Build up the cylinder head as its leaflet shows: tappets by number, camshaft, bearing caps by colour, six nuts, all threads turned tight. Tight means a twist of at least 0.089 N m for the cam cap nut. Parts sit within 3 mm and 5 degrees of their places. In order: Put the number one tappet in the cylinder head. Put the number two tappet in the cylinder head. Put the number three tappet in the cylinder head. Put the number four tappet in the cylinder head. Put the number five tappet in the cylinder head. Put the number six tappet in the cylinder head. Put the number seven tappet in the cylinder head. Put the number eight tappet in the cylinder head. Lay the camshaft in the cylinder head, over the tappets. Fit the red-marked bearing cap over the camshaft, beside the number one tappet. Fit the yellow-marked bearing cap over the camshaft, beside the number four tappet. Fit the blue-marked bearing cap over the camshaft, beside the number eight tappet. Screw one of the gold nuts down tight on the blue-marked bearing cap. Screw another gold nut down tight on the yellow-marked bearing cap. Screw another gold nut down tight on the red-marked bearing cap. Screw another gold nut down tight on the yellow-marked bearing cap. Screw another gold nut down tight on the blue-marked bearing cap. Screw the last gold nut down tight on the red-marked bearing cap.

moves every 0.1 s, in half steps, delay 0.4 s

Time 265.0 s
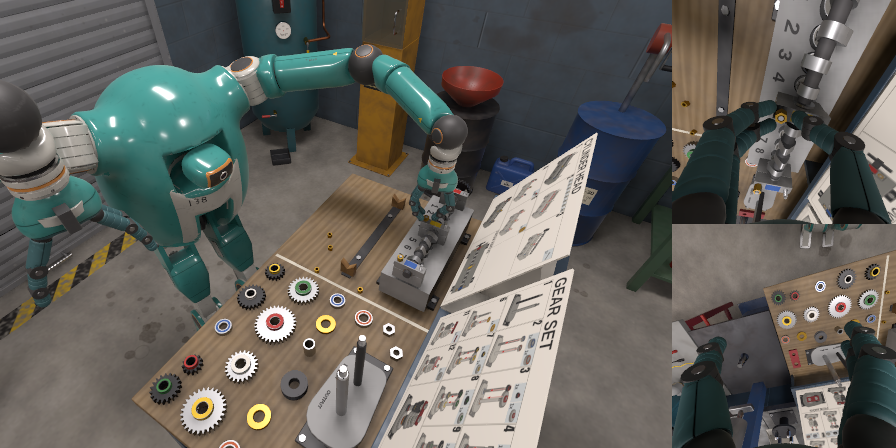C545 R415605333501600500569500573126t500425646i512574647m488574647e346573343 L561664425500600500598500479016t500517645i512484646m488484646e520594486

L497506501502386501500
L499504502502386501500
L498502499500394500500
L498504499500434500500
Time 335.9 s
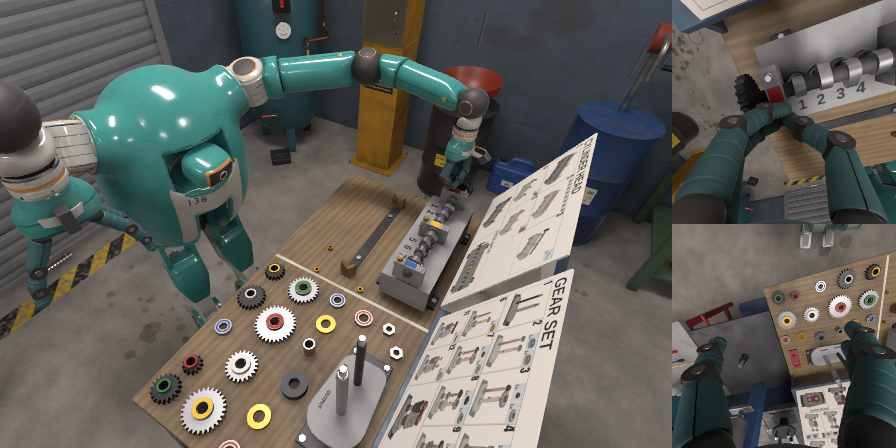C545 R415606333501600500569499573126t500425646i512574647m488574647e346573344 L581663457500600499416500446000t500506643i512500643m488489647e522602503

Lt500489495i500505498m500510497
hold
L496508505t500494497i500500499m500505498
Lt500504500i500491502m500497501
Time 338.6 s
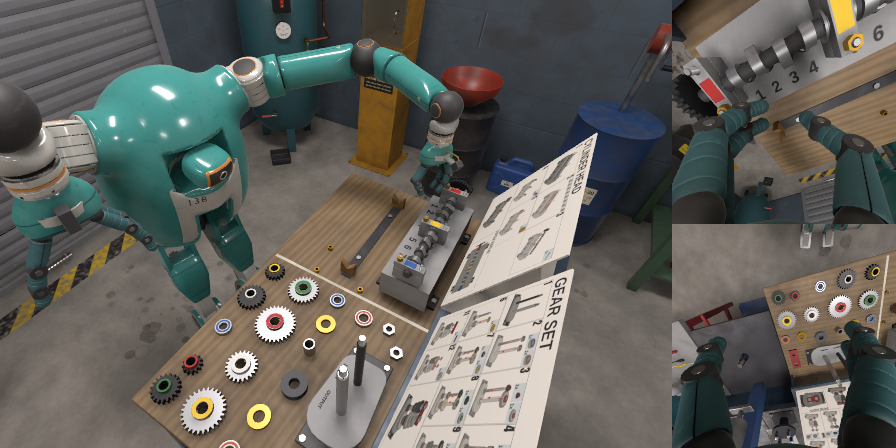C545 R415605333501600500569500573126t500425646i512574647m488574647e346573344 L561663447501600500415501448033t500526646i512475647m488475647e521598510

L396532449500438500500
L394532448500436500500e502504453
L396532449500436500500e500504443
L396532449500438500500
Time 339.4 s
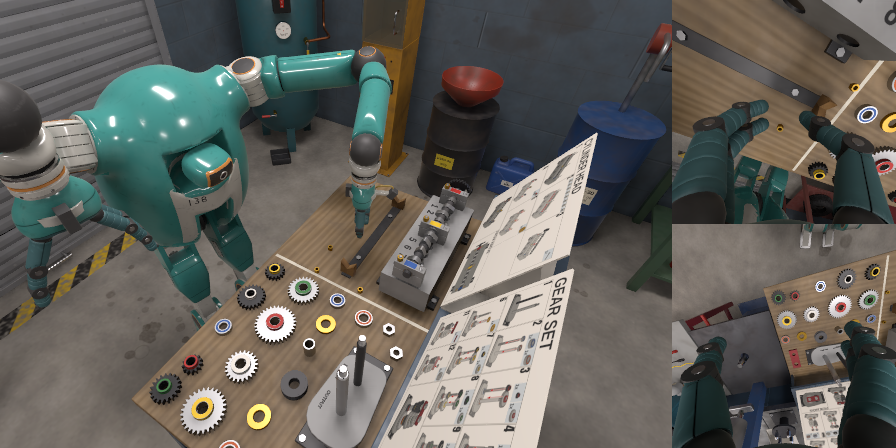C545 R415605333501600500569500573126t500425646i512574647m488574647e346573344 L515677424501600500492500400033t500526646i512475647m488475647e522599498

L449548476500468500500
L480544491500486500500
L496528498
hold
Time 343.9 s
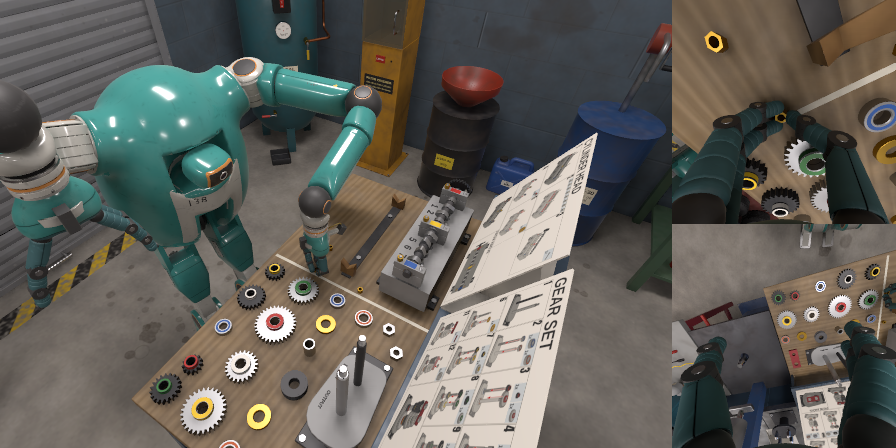C545 R415605333501600500569500573126t500425646i512574647m488574647e346573343 L489699408500600499544499410001t500510645i512492646m488492646e518613472

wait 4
L501492503500498500500
L501470503
L512444503500488500500
L529426505502470501500
L554428507502446501500
L578440508500424500500
L592452512500410500500
L596456512500404500500e504472533
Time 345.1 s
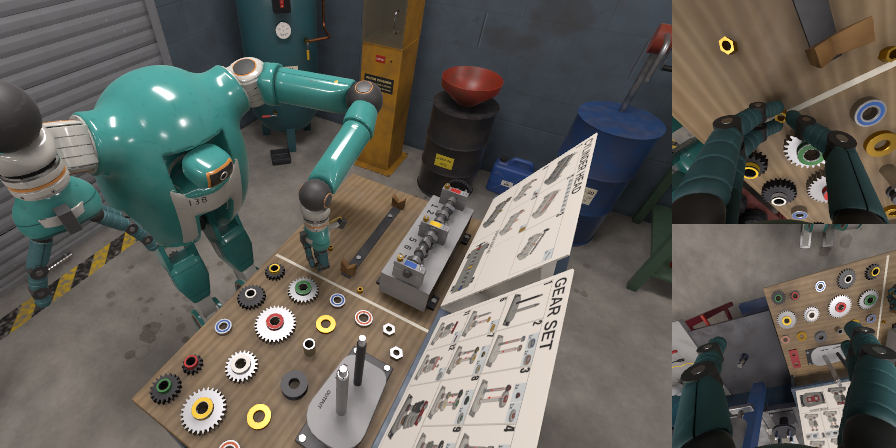C545 R415605333501600500569500573126t500425646i512574647m488574647e346573343 L490693409500600499548499412001t500510645i512492646m488492646e519610474

L596460512502404501500e502474525
L595462509502404501500
L595462509500404500500
L597462510500404500500
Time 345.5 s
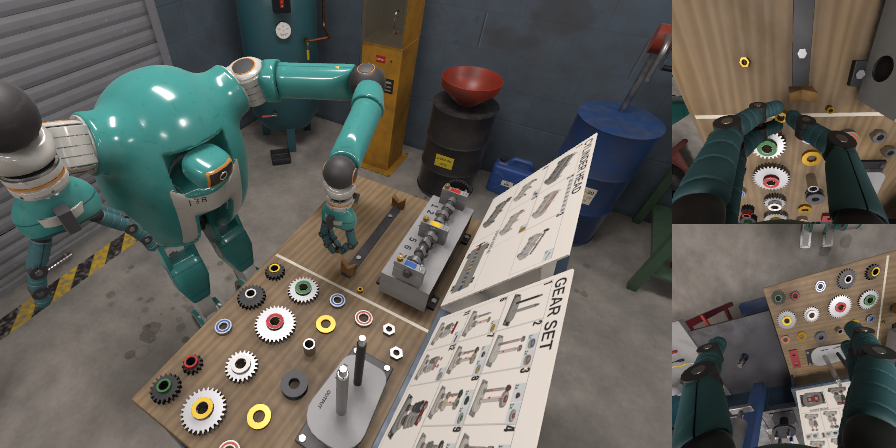C545 R415605333501600500569499573126t500425646i512574647m488574647e346573343 L506679411500600499586500449001t500510645i512492646m488492646e521603482

L596462512500404500500
L596462512500404500500
L597462510500404500500
L597462510503404499500
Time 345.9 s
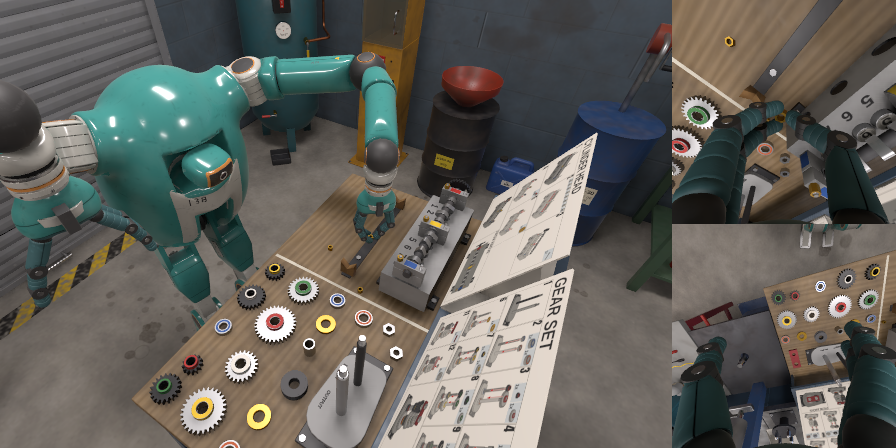C545 R415605333501600500569499573126t500425646i512574647m488574647e346573343 L527670414500600500598500521001t500510645i512492646m488492646e521598487

L592464510503406499500
L586468509500414500500
L570484506500430500500
L544510505501456498500
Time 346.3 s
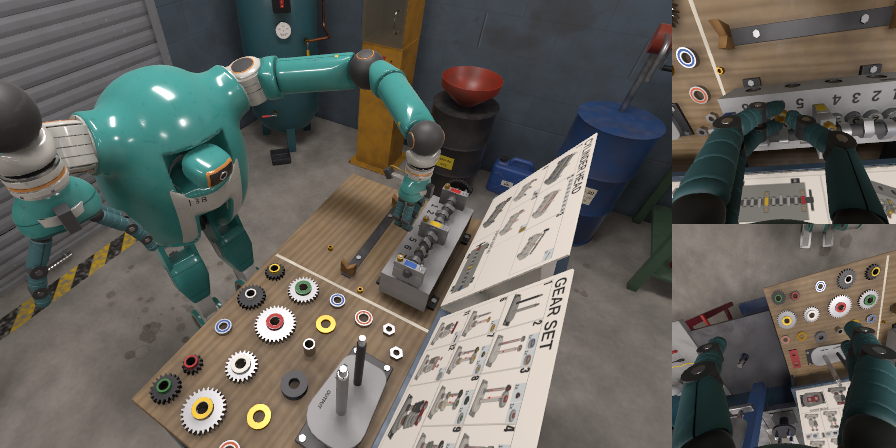C545 R415605333501600500569500573126t500425646i512574647m488574647e346573343 L549662416499600499558501581001t500510645i512492646m488492646e520596485

L523522502501478498500
L511514501501492498500
hold
L500500500
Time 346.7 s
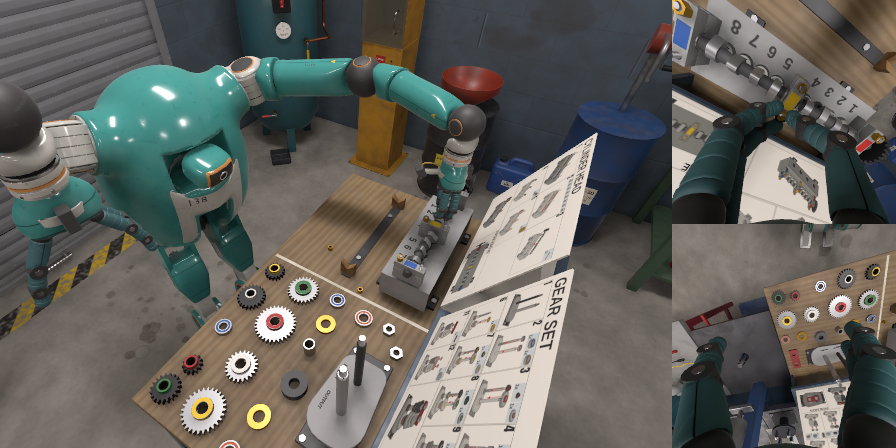C545 R415605333501600500569500573126t500425646i512574647m488574647e346573343 L567655419499600499498501600001t500510645i512492646m488492646e518597474

hold
hold
hold
hold
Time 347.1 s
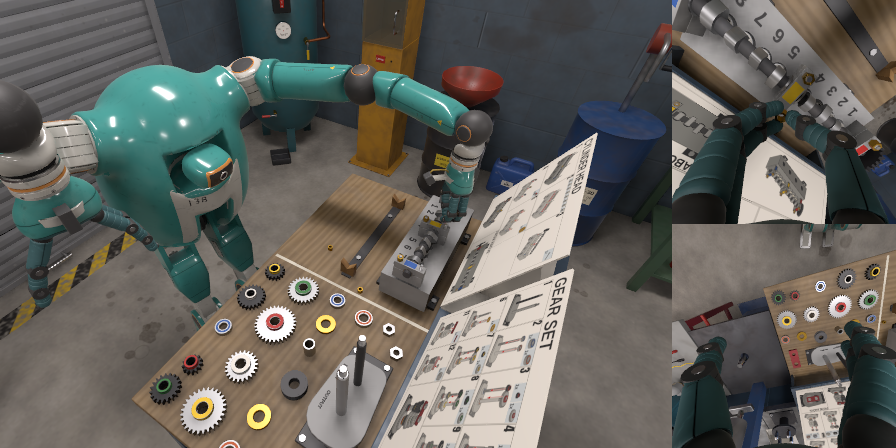C545 R415605333501600500569500573126t500425646i512574647m488574647e346573343 L570658419500600500488500599001t500510645i512492646m488492646e517600471

L501508498498468499500
L504516497498442499500
L503520499500456500500
L500518500500482500500
L500516500
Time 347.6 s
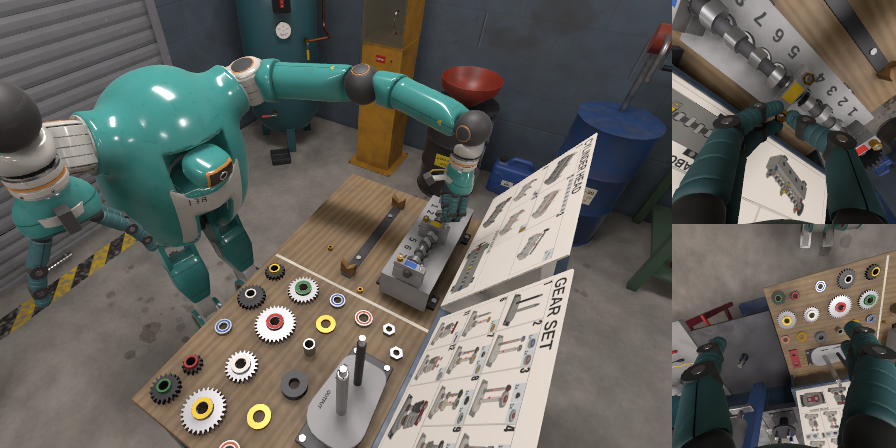C545 R415605333501600500569500573126t500425646i512574647m488574647e346573343 L570658419500600500485500599001t500510645i512492646m488492646e517600472

L502514501500508500500
L503510499498550499500
L503504499498594499500
L503502499498616499500
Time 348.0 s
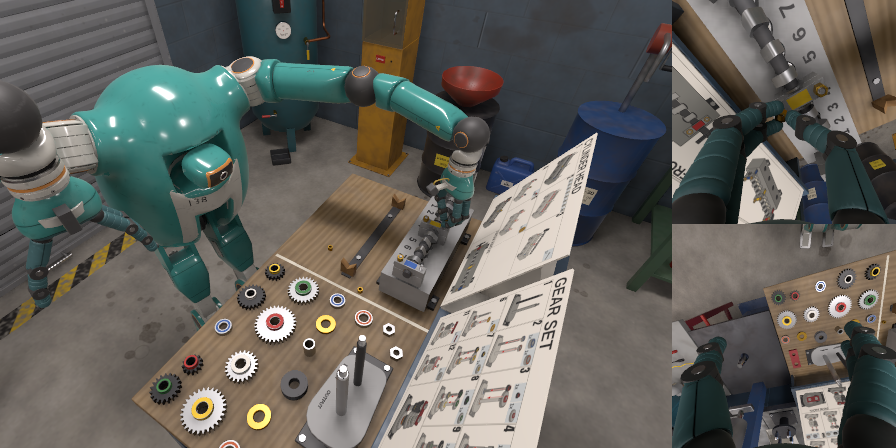C545 R415606333501600500569500573126t500425646i512574647m488574647e346573343 L571662419501600499459501591001t500510645i512492646m488492646e517601472

L503502499500618500500
L503502499501618498500
L503502499499620497500
L501502498498620499500
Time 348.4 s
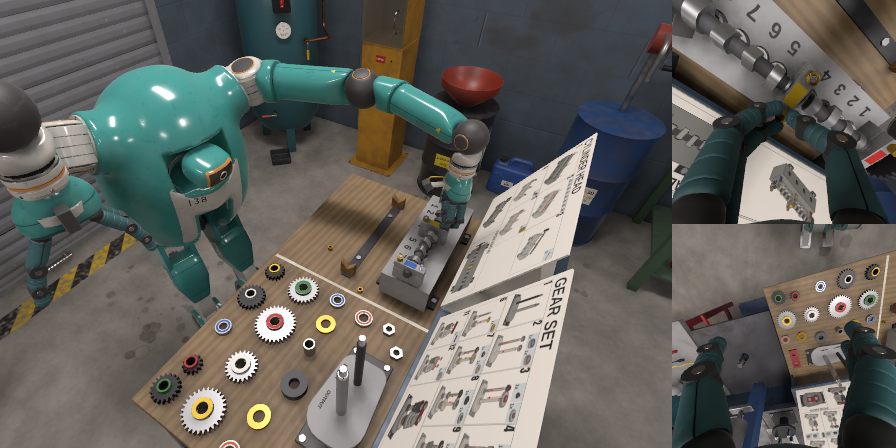C545 R415605333501600500569499573126t500425646i512574647m488574647e346573343 L571664419500600498506502600001t500510645i512492646m488492646e518603472

L501502498500618500500
L501502498498618499500
L501502498498620499500
L501502498499620497500
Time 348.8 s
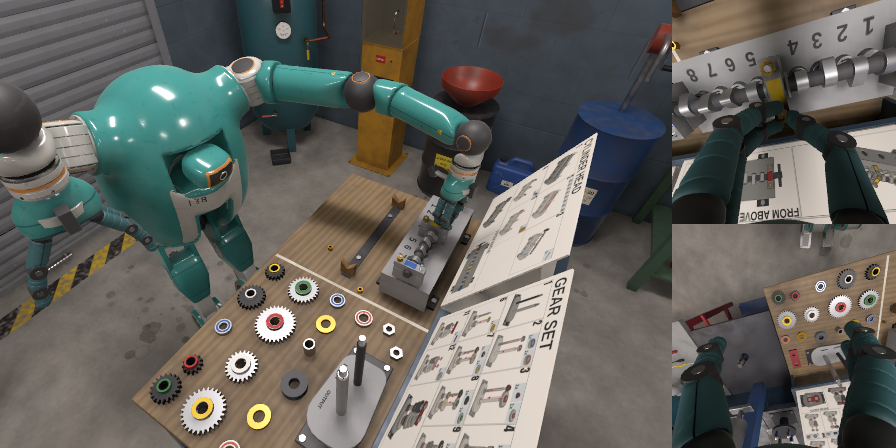C545 R415606333501600500569500573126t500425646i512574647m488574647e346573343 L572664419500600499582501558001t500510645i512492646m488492646e517604470

L498502499499618497500
L498502499498618499500
L498502499498620499500
L497500501499620497500
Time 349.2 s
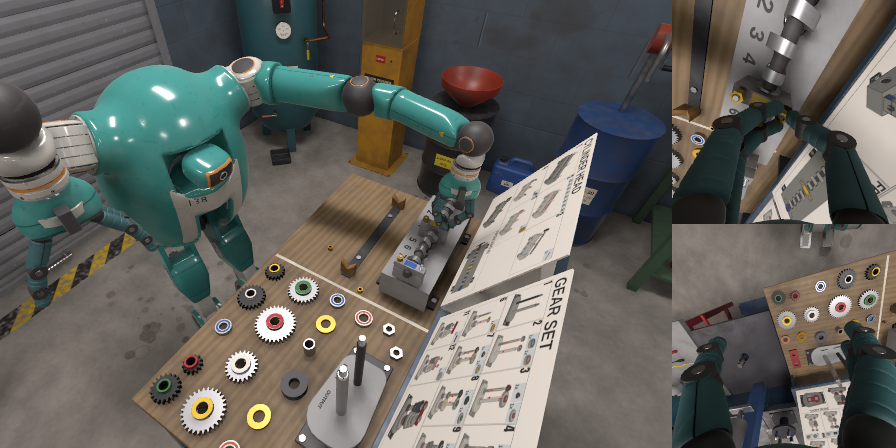C545 R415606333501600500569500573126t500425646i512574647m488574647e346573343 L572664418499600499596501472001t500510645i512492646m488492646e516605467

L499500502499618497500
L499502502498618499500
L499502502498618499500
L501500503498620499500
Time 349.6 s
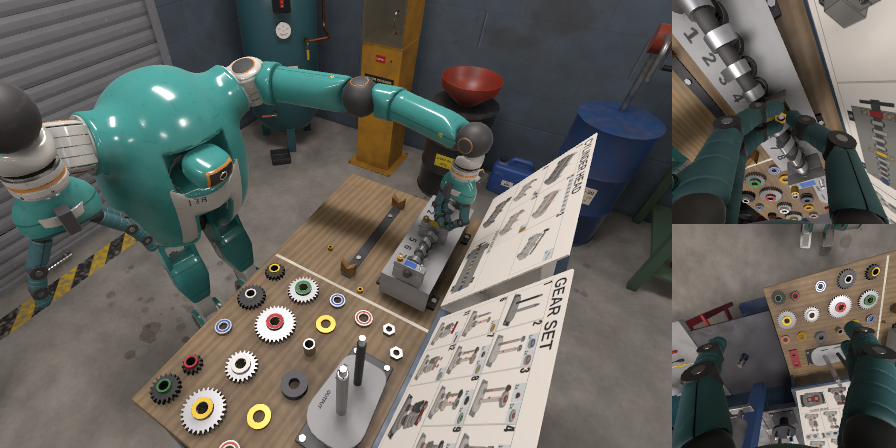C545 R415606333501600500569499573126t500425646i512574647m488574647e346573343 L571664417499600500538500408001t500510645i512492646m488492646e516605467

L500500504498618499500
L500500504498618499500
L501500503498618499500
L501500503498618499500
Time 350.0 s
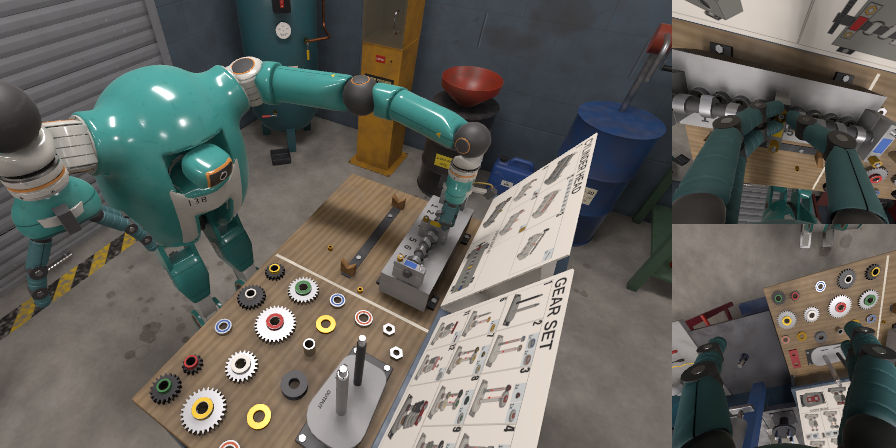C545 R415605333501600500569499573126t500425646i512574647m488574647e346573343 L571664417500600500452500412001t500510645i512492646m488492646e516605468

L503500504498620499500
L503500504498620499500
L503500504498610499500
L502500501498568499500
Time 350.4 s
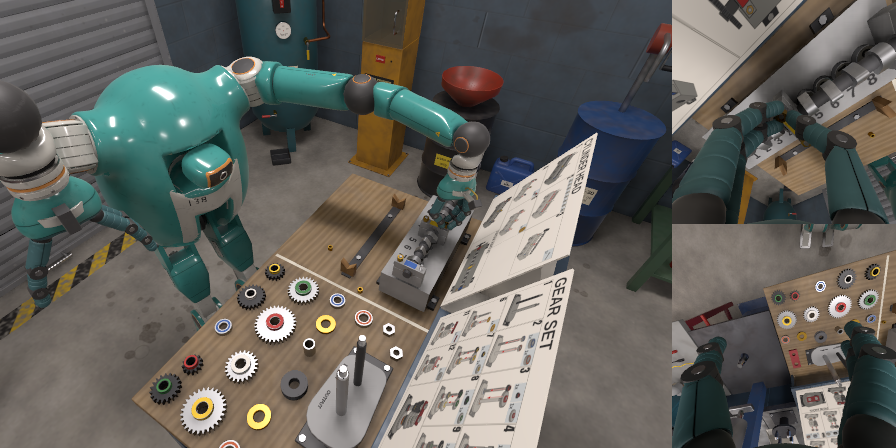C545 R415605333501600500569499573126t500425646i512574647m488574647e346573343 L570664418500600500401500483001t500510645i512492646m488493646e517606470

L502500501498524499500
hold
hold
L501500498502452501500t500494497i500505498m500503499
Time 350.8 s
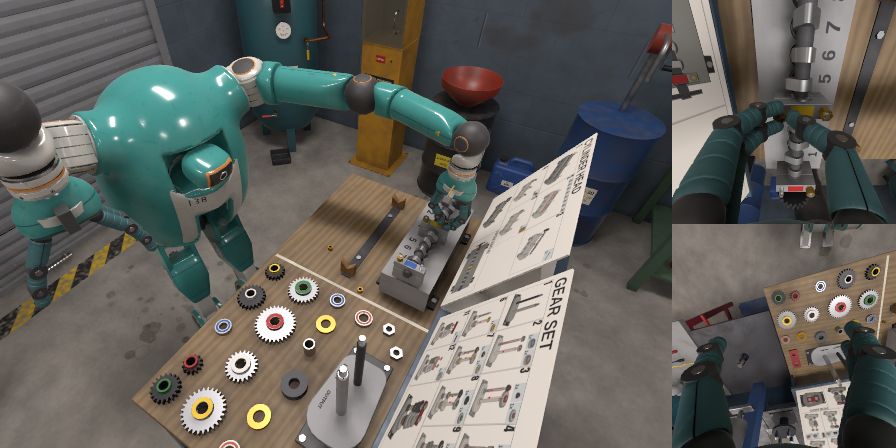C545 R415605333501600500569499573126t500425646i512574647m488574647e346573343 L570664418500600500421500561001t500510645i512492646m488493646e517606471

L501500498502404501500t500498499i500502500m500501500
L502500496502386501500t500501500i500499500m500499500
L502498496502384501500t500502500i500497500m500498500e495492491
L501496498502386501500t500503500i500496500m500496500
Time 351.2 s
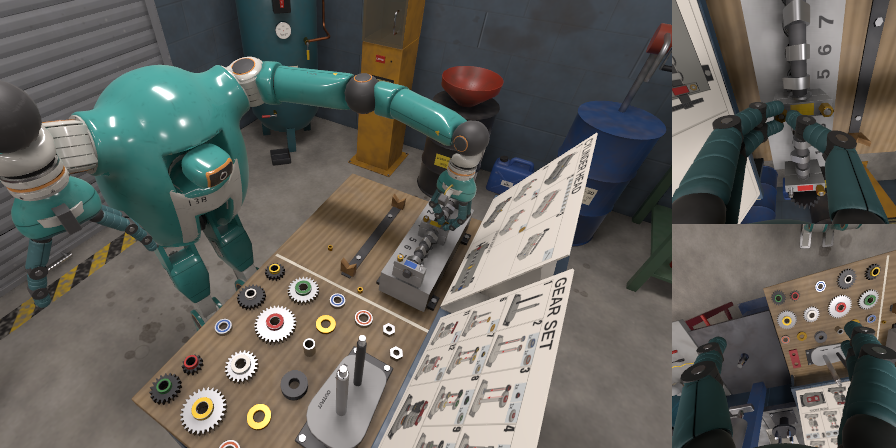C545 R415605333501600500569499573126t500425646i512574647m488574647e346573343 L570664418500600499421500561001t500510645i512492646m488493646e518606472

L501496498500386500500t500503500i500495500m500496500
L501498498500386500500t500504499i500494500m500495500
L501500498502386501500m500496500
L501500498502386501500m500497500
